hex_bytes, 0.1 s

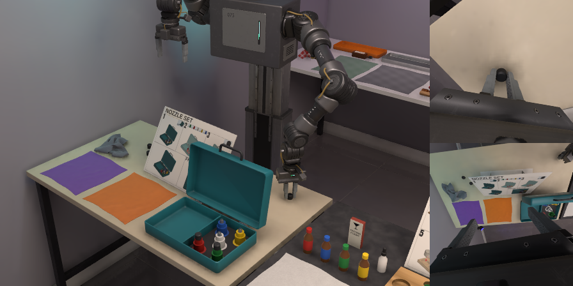R -175 679 1984, 0 100 0, 83 0 -56, 110. L 281 1211 1816, 0 100 0, -99 0 -15, 22. Base. Camera 1230, -1 47 88, 100 2 0

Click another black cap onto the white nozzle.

800800800800800800000800805742800800800FFF800800800
